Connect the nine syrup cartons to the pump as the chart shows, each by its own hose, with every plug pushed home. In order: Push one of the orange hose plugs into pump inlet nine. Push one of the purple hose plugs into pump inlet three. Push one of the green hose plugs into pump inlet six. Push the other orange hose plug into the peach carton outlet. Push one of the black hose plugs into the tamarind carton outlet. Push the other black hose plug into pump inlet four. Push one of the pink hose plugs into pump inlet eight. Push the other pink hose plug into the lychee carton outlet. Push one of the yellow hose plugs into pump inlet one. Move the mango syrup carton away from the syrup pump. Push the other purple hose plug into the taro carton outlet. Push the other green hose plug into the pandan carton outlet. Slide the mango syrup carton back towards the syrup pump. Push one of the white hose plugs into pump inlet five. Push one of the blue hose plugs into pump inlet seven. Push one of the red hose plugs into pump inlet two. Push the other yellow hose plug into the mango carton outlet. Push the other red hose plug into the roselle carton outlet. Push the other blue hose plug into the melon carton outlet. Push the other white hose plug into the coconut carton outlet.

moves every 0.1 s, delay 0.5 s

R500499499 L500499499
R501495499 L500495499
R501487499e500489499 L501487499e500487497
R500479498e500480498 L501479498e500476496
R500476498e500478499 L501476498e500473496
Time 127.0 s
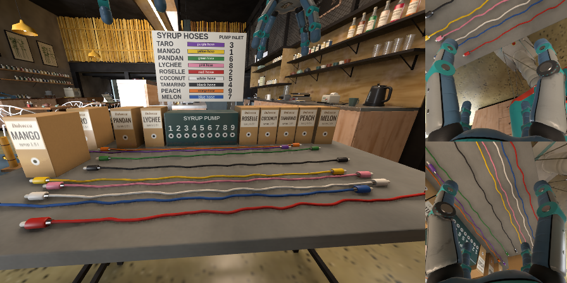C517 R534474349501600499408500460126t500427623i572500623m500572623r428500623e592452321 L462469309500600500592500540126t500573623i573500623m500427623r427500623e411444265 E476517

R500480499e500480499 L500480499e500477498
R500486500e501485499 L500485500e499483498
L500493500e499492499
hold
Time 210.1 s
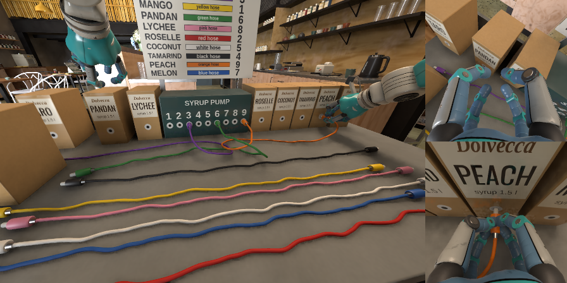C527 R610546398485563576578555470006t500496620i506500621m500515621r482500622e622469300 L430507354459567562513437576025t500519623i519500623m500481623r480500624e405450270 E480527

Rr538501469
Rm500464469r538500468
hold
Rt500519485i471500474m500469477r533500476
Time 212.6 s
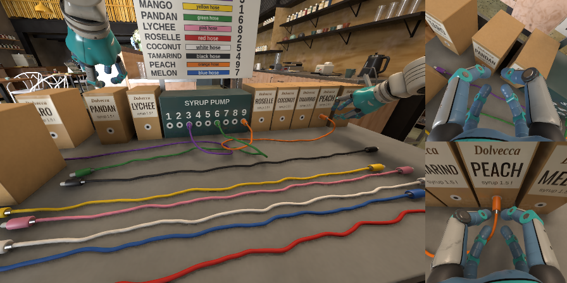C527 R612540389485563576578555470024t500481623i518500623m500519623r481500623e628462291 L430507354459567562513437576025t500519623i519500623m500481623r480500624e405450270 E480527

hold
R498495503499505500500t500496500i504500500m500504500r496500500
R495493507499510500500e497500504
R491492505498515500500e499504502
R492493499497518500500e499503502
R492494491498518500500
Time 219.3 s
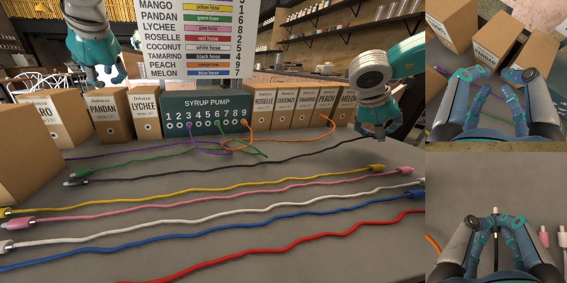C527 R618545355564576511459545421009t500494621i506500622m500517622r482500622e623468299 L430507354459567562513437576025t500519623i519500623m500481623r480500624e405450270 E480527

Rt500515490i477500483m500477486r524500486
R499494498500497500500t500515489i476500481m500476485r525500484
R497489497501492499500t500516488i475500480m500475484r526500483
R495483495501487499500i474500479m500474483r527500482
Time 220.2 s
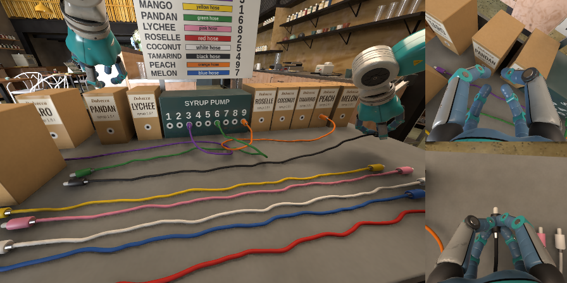C527 R617542354563576517466546418007t500496621i506500621m500517622r483500622e624467297 L430507354459567562513437576025t500519623i519500623m500481623r480500624e405450270 E480527

R487491504501482498500
R485495509501483499500
R484497512501483499500
R484498513501482499500
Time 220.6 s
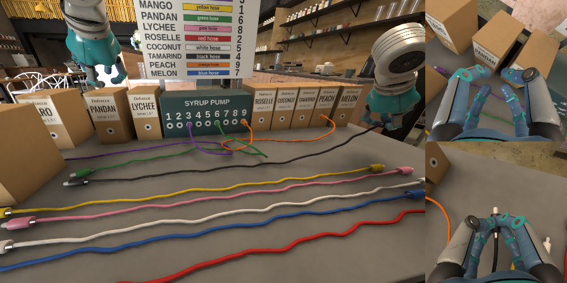C527 R614534353558574533489548413007t500496620i506500621m500516621r483500622e628460291 L430507354459567562513437576025t500519623i519500623m500481623r480500624e405450270 E480527

R486498514502482499500
R488498516502483499500r528500481
R489500516502483499500
R488502516502482499500
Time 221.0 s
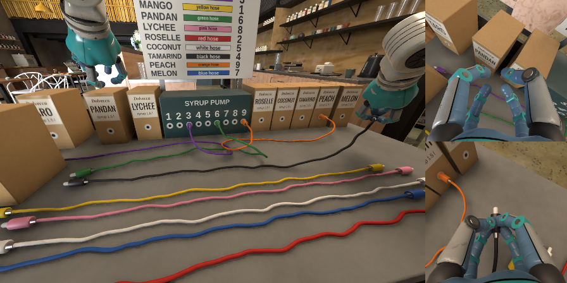C527 R607531357548572551517549414007t500496620i506500621m500516621r483500622e630458288 L430507354459567562513437576025t500519623i519500623m500481623r480500624e405450270 E480527

R489503516502482499500
R491505517502482500500m499473481
R491507517502481500500m499473481
R492509517502481500500m499473481e498503504
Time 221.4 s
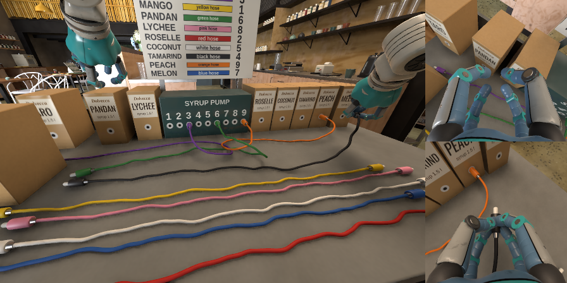C527 R601531363536570562536550422007t500496620i506500621m500516621r483500622e630458288 L430507354459567562513437576025t500519623i519500623m500481623r480500624e405450270 E480527

R492510517503481500500m499473481e497503505
R492509517503481500500m499473481e497506506
R493510517502483500500m499473481
R493512519502486500500m499473481
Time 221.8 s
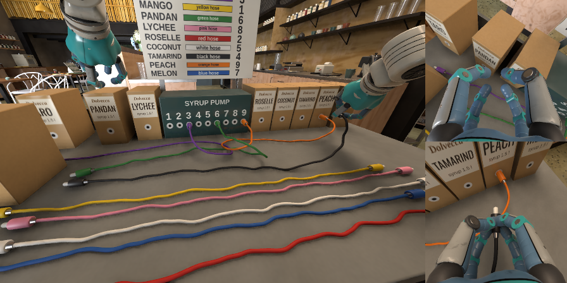C527 R595534372515568572559552438007t500496620i506500621m500516621r483500622e630460288 L430507354459567562513437576025t500519623i519500623m500481623r480500624e405450270 E480527

R494515521501491500500m499473481
R495515522500496500500m499473481
R497510515m499473481e494517510
R499503506m499473481e498509503
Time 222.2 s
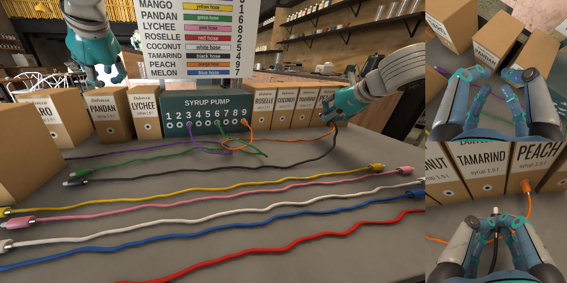C527 R592538379497565576572554457007t500496620i506500621m500516621r483500622e629462290 L430507354459567562513437576025t500519623i519500623m500481623r480500624e405450270 E480527

Rm499473481
Rm499473481
Rm499473481
R500498502499499500500m499473481
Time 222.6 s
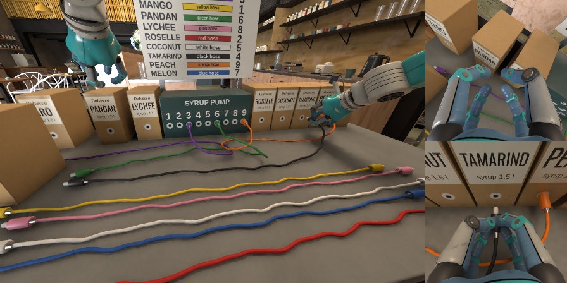C527 R589545388488565575577554466007t500496620i506500621m500516621r483500622e625468296 L430507354459567562513437576025t500519623i519500623m500481623r480500624e405450270 E480527

R499496508498499500500m499473481
R498495511497499499500m499473481
R498496509m499473481
R499497507m499473481
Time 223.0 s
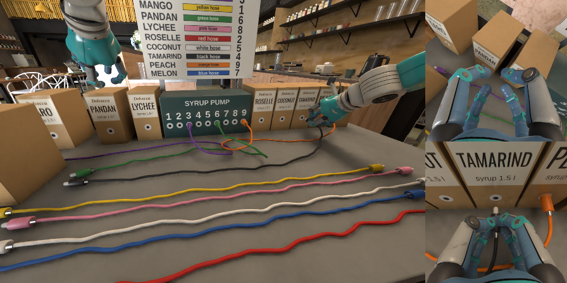C527 R589546389488565575577554466007t500496620i506500621m500516621r483500622e625470297 L430507354459567562513437576025t500519623i519500623m500481623r480500624e405450270 E480527

R500498506m499473481
R500498504m499473481
Rt500519485i470500473m499469477r531500477
Rt500521482i467500468m499466473r534500473
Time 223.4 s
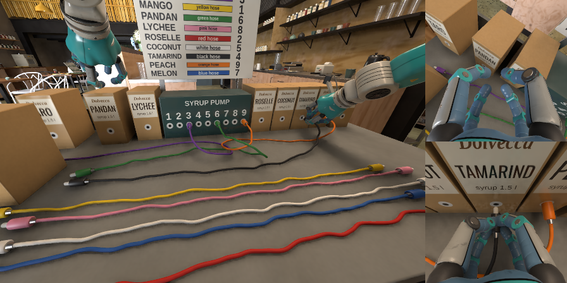C527 R588545393488567573578552465007t500496620i506500621m500516621r483500622e622469300 L430507354459567562513437576025t500519623i519500623m500481623r480500624e405450270 E480527

Rt500523479i465500463m499464469r537500469
Rm499464469
R500497501t500523480m499464469
R500497497m499464469
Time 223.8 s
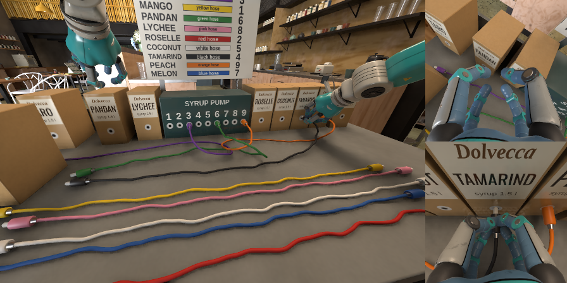C527 R588546395488568573578552465006t500496620i506500621m500516621r483500622e621469302 L430507354459566562513436576025t500519623i519500623m500481623r480500624e405450270 E480527

R501498493m499464469
R502499490t500520483i467500468m499466473r534500473
R503498489t500515489i473500478m499473482r528499482
R502498490m499473482
R501498492m499473481
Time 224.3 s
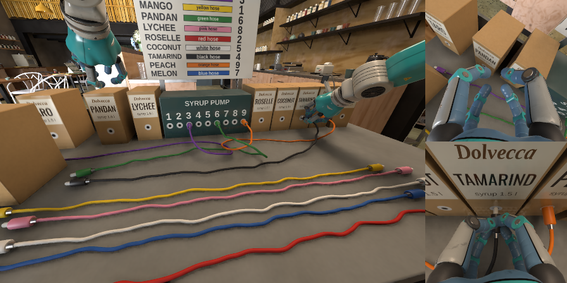C527 R588545394488568573578552465006t500497619i506500621m500516621r484500622e621469301 L430507354459567562513436576025t500519623i519500623m500481623r480500624e405450270 E480527

Ri473500477m499472481
Rm499472481
Rm499473481r528499481
Rm499473481
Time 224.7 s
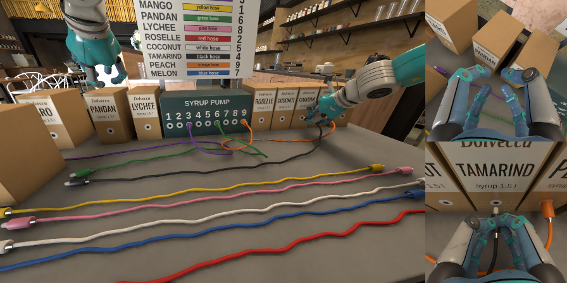C527 R589545391488567573578552465006t500497619i506500621m500516621r484500622e623469299 L430507354459567562513437576025t500519623i519500623m500481623r480500624e405450270 E480527

R500499503m499473481
R499500508m499473481
R498500511m499473481
R498500509m499473481
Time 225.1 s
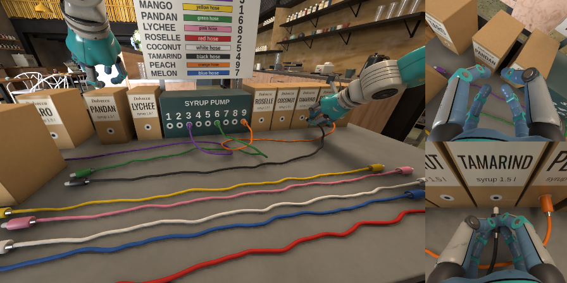C527 R589545389488567573578552465006t500497620i506500621m500516621r484500622e624468297 L430507354459567562513437576025t500519623i519500623m500481623r480500624e405450270 E480527

R499499507m499472481
R500498506m499472481
R499498504m499472481
Rm499472481
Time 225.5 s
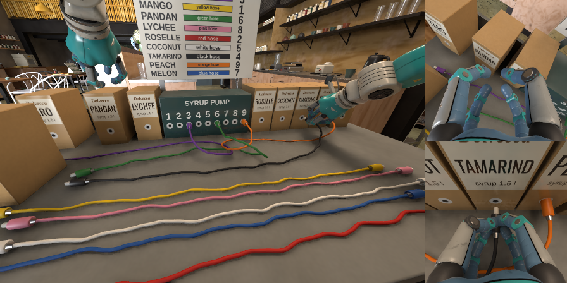C527 R589546392488567573578552465006t500497620i506500621m500516621r484500622e622470299 L430507354459567562513437576025t500519623i519500623m500481623r480500624e405450270 E480527

R500498501t500518486i470500473m499469477r531499477
Rt500521483i467500468m499466473r534499473
Rt500523480i465500463m499463468r537500468
R500498503m499463468
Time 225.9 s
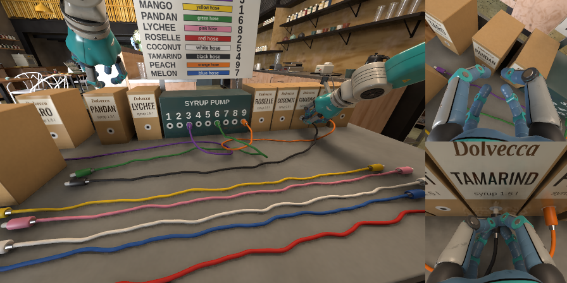C527 R588546395488567573578552465006t500497620i506500621m500516622r484500622e621470301 L430507354459567562513436576025t500519623i519500623m500481623r480500624e405450270 E480527

R499497507m499463468
R498498511m499463468
R498498512m499463468
R499498512m499463468
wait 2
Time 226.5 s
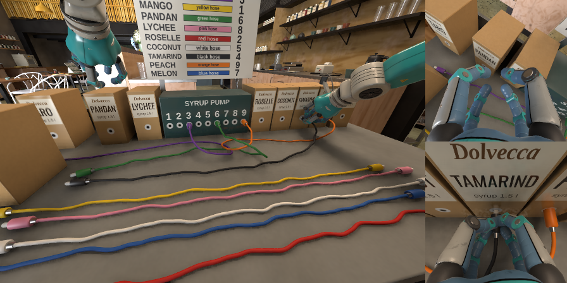C527 R588546396488568573578552465006t500497619i506500621m500516622r484500622e620470302 L430507354459566562513436576025t500519623i519500623m500481623r480500624e405450270 E480527

Rt500521482i466500466m500465471r536500470
R500498506t500511492i480500486m500480488r520500488
R500498504t500499500i499500500m500500501r500500501
R500498502t500498500i501500500m500502500r499500500
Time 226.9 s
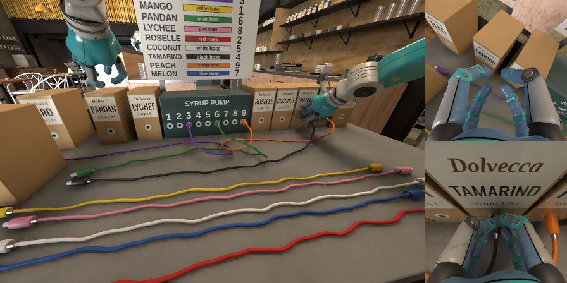C527 R588546398488568572578552465005t500498619i506500621m500516622r484500622e618471304 L430507354459566563513436576025t500519623i519500623m500481623r480500624e405450271 E480527

R500499501t500498500i502500499m500503500r498500500
R501500499t500498500i502500499m500503500r497500500
R501499497t500492501i508500500m500505500r495500500
R502499495t500490502i508500501m500506501r494500501
R502497492t500491502i507500501r495500501
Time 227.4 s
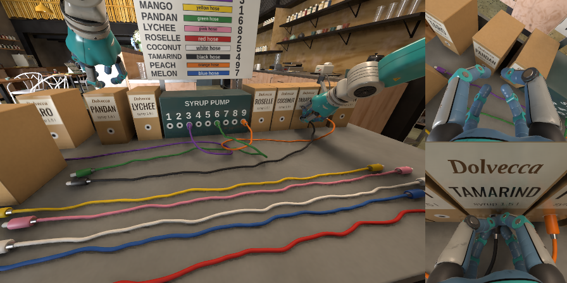C527 R588546398488568573578552465010t500495620i508500623m500519622r481500623e619470304 L430507354459567562513436576025t500519623i519500623m500481623r480500624e405450270 E480527

R502495486t500494502i505500501m500500501r499500501
R503492481m500497500r503500500
R504484477m500494500r506500500e513483483
R504480475t500499500
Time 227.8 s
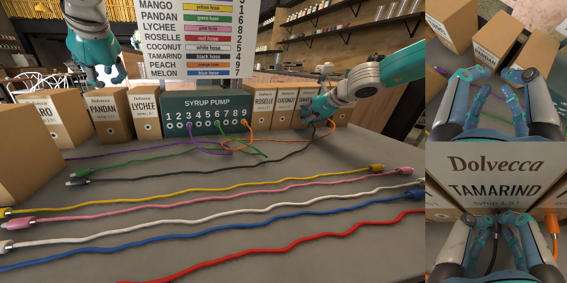C527 R588546398488568573578552465019t500490621i513500622m500522622r478500622e619471303 L430507354459567562513437576025t500519623i519500623m500481623r480500624e405450270 E480527

R503486483t500499500
hold
hold
hold
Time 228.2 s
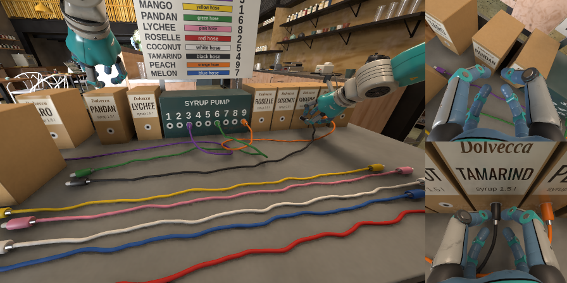C527 R589544391488567573578552465028t500482623i519500623m500523623r477500623e623469299 L430507354459567562513437576025t500519623i519500623m500481623r480500624e405450270 E480527

hold
hold
E509500
E532500
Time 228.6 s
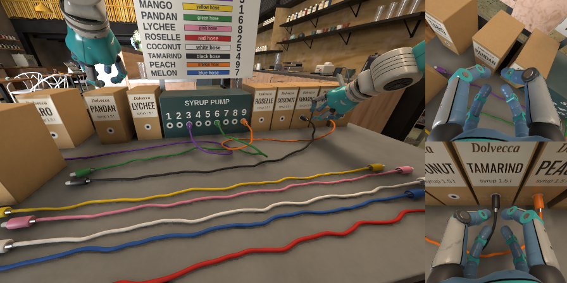C527 R590540386488567573578552465025t500481623i519500623m500519623r481500623e626464294 L430507354459567562513437576025t500519623i519500623m500481623r480500624e404450270 E480527

E561500
E582500
E584500
E564500
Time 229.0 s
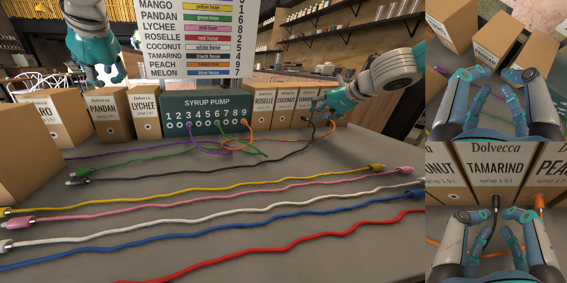C527 R591540385488567573578552464025t500481623i519500623m500519623r481500623e627464293 L431507355459567563513437576025t500519623i519500623m500481623r480500624e405450271 E480527

hold
hold
hold
hold
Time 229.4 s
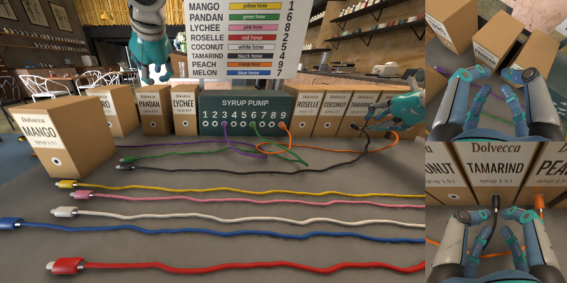C527 R632540350510567573564552443025t500481623i519500623m500519623r481500623e639464252 L470507368480567572535437569025t500519623i519500623m500481623r480500624e420450295 E497527

hold
hold
R498497499500499500500t500499500i501500500m500501500r499500500
R488493499500496500500t500496500i504500500m500504500r496500500 L498498499
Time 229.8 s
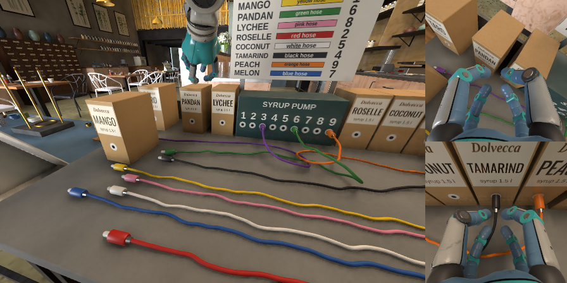C527 R645540333519567571556552436025t500481623i519500623m500519623r481500623e640464234 L487507370489567574543437564025t500519623i519500623m500481623r480500624e429450304 E504527

R475489500499493500500 L495498499
R461489501499490500500 L493497499
R453493501499488500500 L492497500
R449496501499487500500 L492497500
R448497501499486500500e497500512 L491498500
R447498501499486500500 L490497500
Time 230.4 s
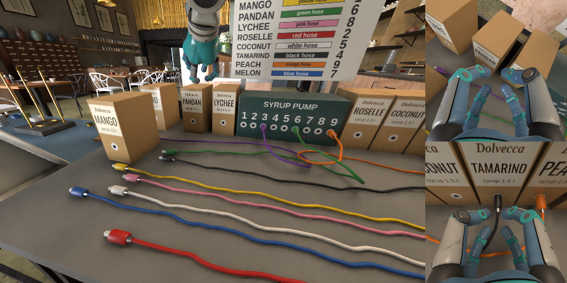C527 R642538332516568572559552438029t500479623i521500623m500521623r479500623e640462233 L487507370489567574543437564025t500519623i519500623m500481623r480500624e428450304 E504527

R448498501499486500500 L489497500
R448499501499487500500 L488497499
R448498502499487500500 L487497499
R448497502499486500500e491503524 L487496500
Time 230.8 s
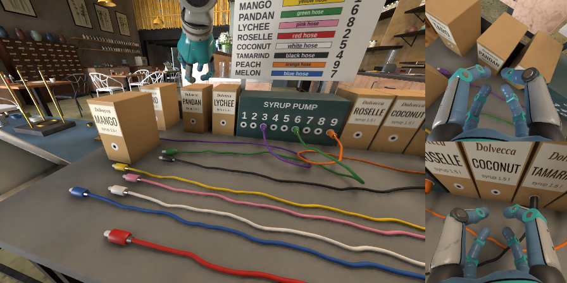C527 R624536333505569572568551447032t500477623i523500623m500523623r477500623e640462235 L484506370489566574543436564025t500519623i519500623m500481623r480500624e426449304 E504527

R448497501499486500500e489502526 L487496501
R448498501499487500500e488504527 L487496500
R449499501499487500500 L487497500
R448498502499486500500 L487497500
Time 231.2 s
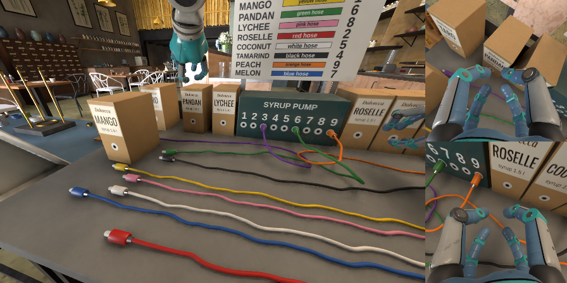C527 R601537334490570571577550461032t500477623i523500623m500523623r477500623e638464242 L479506371489567574543437564025t500519623i519500623m500481623r480500624e421448304 E504527

R448498502499486500500 L486497500
R448498501499487500500e480502531 L487496500
R448498501499487499500 L487496500
R448497501499487499500 L487496500
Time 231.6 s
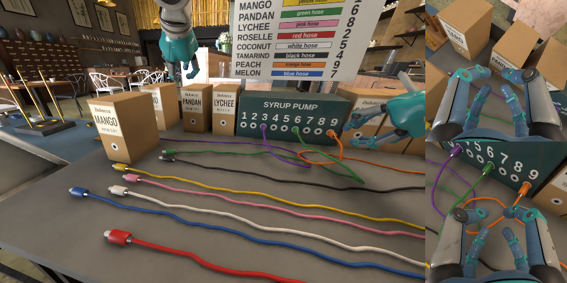C527 R577537335477571566584549477032t500477623i523500623m500523623r477500623e634466252 L474506371489567574543437564025t500519623i519500623m500481623r480500624e416448303 E504527

R448497502499487499500 L486497500
R448498502500486499500e469497529 L487497500
R448498501500486499500e464495529 L487496500
R448498501499487500500e464494526 L487496500
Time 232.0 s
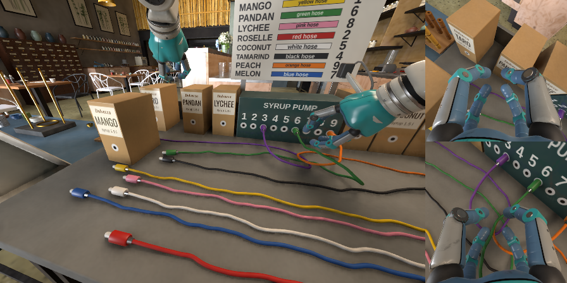C527 R554537336464572559587549494032t500477623i523500623m500523623r477500623e627468265 L468505371489567574544437564025t500519623i519500623m500481623r480500624e411447302 E504527

R448498502499487500500e461496524 L487497499
R448498502500487499500e458494523 L488497499
R448498501500487499500 L489497500
R448499501499487499500 L489498500
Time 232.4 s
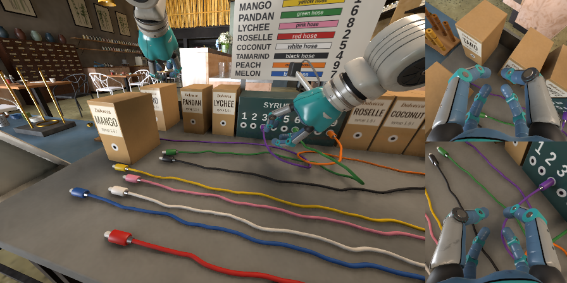C527 R531537337454574549587547511032t500477623i523500623m500523623r477500623e614468279 L462504372489567574543436564025t500519623i519500623m500481623r480500624e406447301 E504527

R449500502499486499500 L490498500
R450507502500486499500 L492498499
R454515502500486499500 L493498499
R465521501500488500500 L494498500
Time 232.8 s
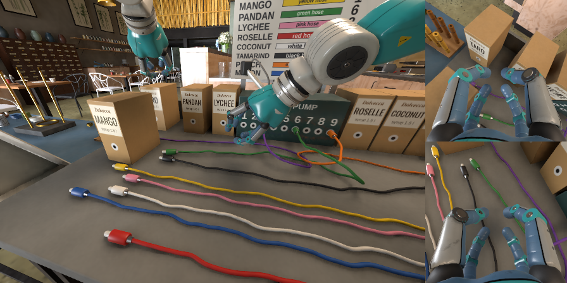C527 R508536338446575538584547528032t500477623i523500623m500523623r477500623e596465289 L457503372489566574543436564025t500519623i519500623m500481623r480500624e402446299 E504527

R477521500500491500500 L494498500
R489512499500495500500
R497503499
hold
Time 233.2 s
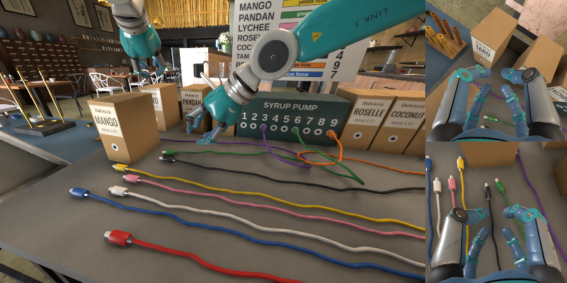C527 R485538339440576525577546544032t500477623i523500623m500523623r477500623e576468296 L453503372489567574543436564025t500519623i519500623m500481623r480500624e398446298 E504527

hold
L500498499
hold
R500498500
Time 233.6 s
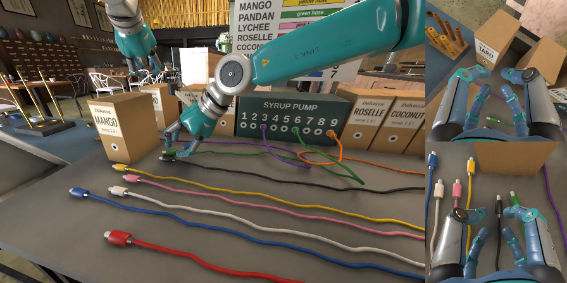C527 R474547339438576516570546554032t500477623i523500623m500523623r477500623e566481296 L450503373489567574543436564025t500519623i519500623m500481623r480500624e397446297 E504527

hold
L500498499
hold
hold
R492504502
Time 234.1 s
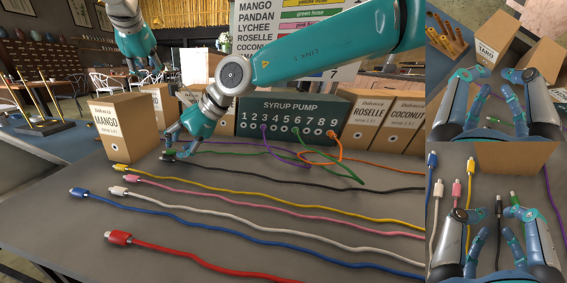C527 R474547339438576516570546554032t500477623i523500623m500523623r477500623e566481296 L450503373489567574543437564025t500519623i519500623m500481623r480500624e397446297 E504527

R484510505
R482513506
R485512506
R490511503
R495510501
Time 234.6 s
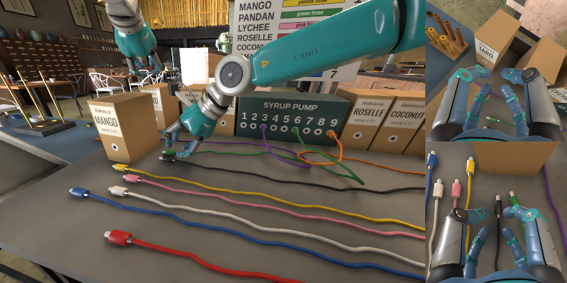C527 R473548340437576516570546554032t500477623i523500623m500523623r477500623e564482296 L450503373489567574543436564025t500519623i519500623m500481623r480500624e396446297 E504527

R498509500
R500509499
R500505499
hold
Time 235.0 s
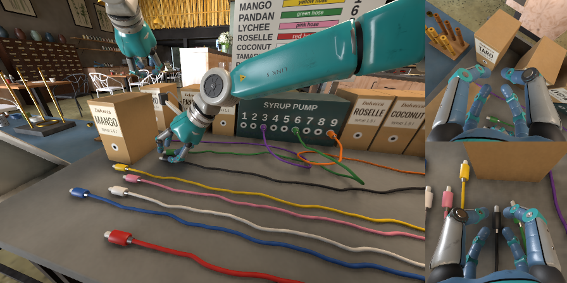C527 R466553342437576516570546554032t500477623i523500623m500523623r477500623e555489294 L450503373489567574543436564025t500519623i519500623m500481623r480500624e397446297 E504527

Rm500501501
Rm500502501r498500501
hold
Rt500504500i496500500m500498501r502500501
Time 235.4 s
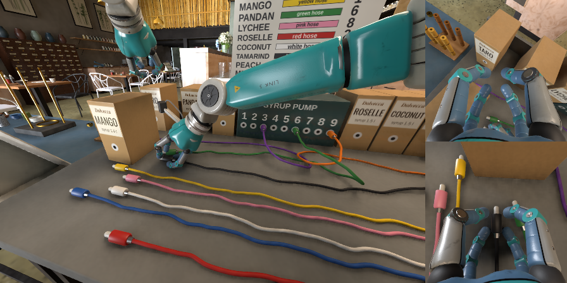C527 R466557342437576516570546554032t500477623i523500623m500522622r478500623e554491293 L450503373489567574543436564025t500519623i519500623m500481623r480500624e397446297 E504527

Rt500505500i495500500m500497501r503500501
Rt500505500i495500500m500496501r504500501
Rt500505500i495500500m500501500r499500500
Rt500505500i495500500
Rt500505500i495500500
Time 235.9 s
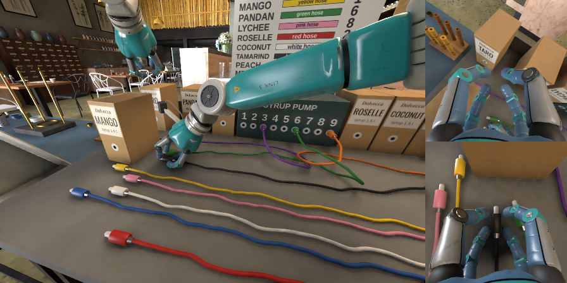C527 R466557342437576516570546554030t500478623i522500623m500521623r479500623e554491293 L450503373489567574543436564025t500519623i519500623m500481623r480500624e397446297 E504527

Rt500505500i494500500
Rt500505500i494500500
Rt500505500i494500500
Rt500505500i494500500
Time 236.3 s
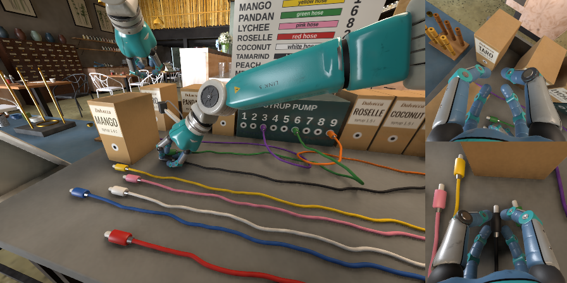C527 R466557342437576516570546554021t500485623i516500623m500519623r481500623e554492293 L450503373489567574543436564025t500519623i519500623m500481623r480500624e397446297 E504527

Rt500506497i491500495m500493497r507500497
R501497499t500512492i481500487m500482491r519500491
R501492499t500507495i488500492m500488495r512500495
R501486499m500490496r509500496
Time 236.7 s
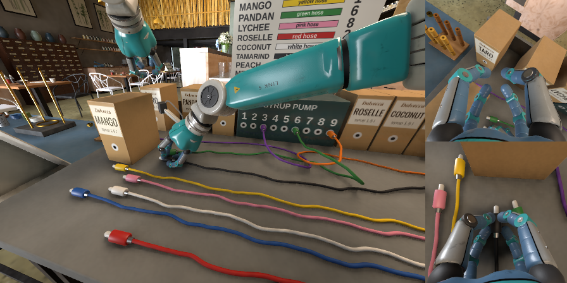C527 R466557342437576516570546554017t500490623i511500624m500520622r480500623e554492293 L450503373489567574543436564025t500519623i519500623m500481623r480500624e397446297 E504527

R500480499t500505497i490500494r510500496
R500474499t500506496i489500493m500489495r511500495
R499473499t500507496i488500492m500487494r512500494
R500482499t500507495i487500491m500486493r514500493
